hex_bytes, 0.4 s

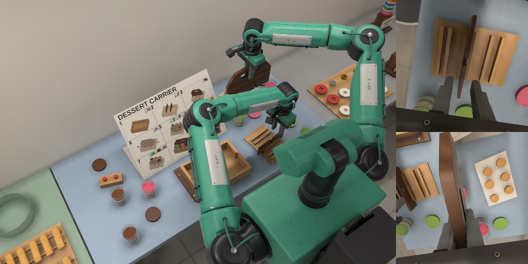R 173 1022 1042, 1 100 -1, -54 1 84, 12. L 287 1177 881, 0 100 -1, -63 1 78, 26. Base. Camera 1280, -2 80 60, 100 3 0

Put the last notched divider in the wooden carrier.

800800800800800800FFF808829A197F67EC7FCC2C800800800
